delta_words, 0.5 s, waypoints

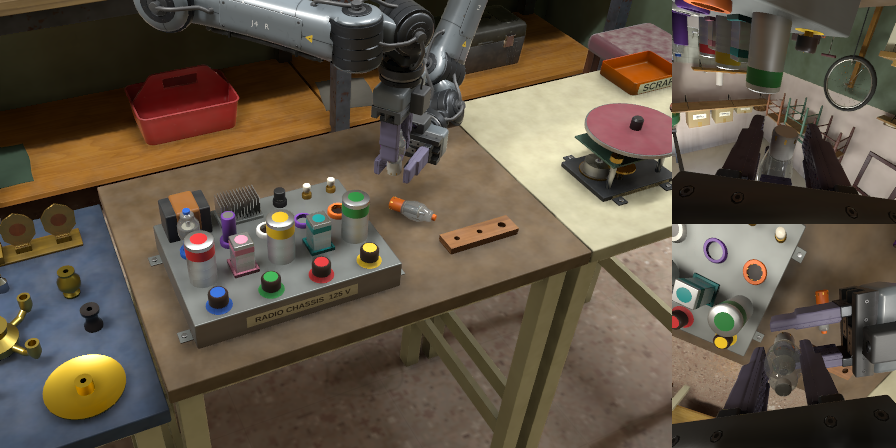R 106 682 1015, 0 100 0, 46 0 89, 34. L 108 725 1016, -47 0 -88, 88 0 -47, 41. Base. Camera 880, 1 64 77, 100 -2 0

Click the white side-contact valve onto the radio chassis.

R left 120 down 13 near 35 cw 20 close 33 L right 17 down 19 away 42 tipaway 31 ccw 4 tipleft 2 B500500500
